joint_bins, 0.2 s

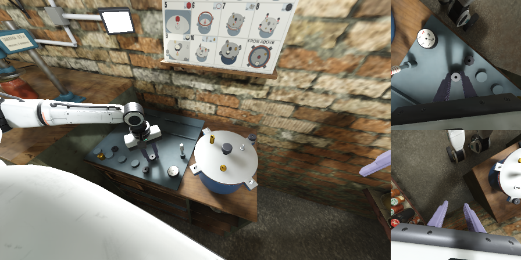R joints 113 60 -95 107 -75 100 -101, 422 -291 287, 0 0 -100, 51 86 0, 50. L joints 75 76 -98 117 76 -72 97, 360 357 36, 0 0 -100, -81 58 0, 30. Torso joints 316. Base. Head 25 46. Camera 143 34 566, 63 29 -72, 42 -91 0

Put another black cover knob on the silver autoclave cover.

128 128 128 128 128 128 128 99 141 132 141 140 141 106 128 31 128 128 128 128 128 128
